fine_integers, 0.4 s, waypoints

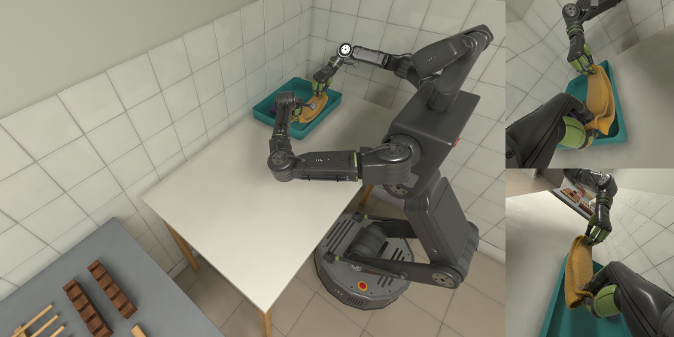R 522 -216 937, 4 15 -99, 25 95 16, 2, tips 15 36 125, 22 52 126, 4 54 126, -12 47 122, -27 49 110. L 514 -5 935, 5 -15 -99, -34 93 -16, 7, tips 15 -36 125, 22 -58 126, 4 -58 125, -13 -52 122, -27 -52 110. Base. Camera -33 850 1722, 47 -47 -75, -75 -66 -6
52225,-21624,93740,4037,30859,2451,218,1488,3559,12467,2240,5177,12580,413,5376,12586,-1233,4745,12155,-2709,4867,10963,51415,-495,93511,-5376,30654,-2449,678,1510,-3619,12491,2200,-5792,12608,434,-5803,12538,-1253,-5192,12238,-2711,-5212,10963,0,0,0

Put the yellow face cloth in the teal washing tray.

55695,-28146,92404,4330,31061,1072,0,1731,5898,11548,1986,3888,12012,415,4688,12182,-1223,4794,12127,-2700,4863,10963,55393,-6723,92441,-5073,30969,-1041,0,1735,-5936,11593,2032,-4350,12054,457,-5107,12238,-1229,-5033,12176,-2706,-5208,10964,-14,-2,1
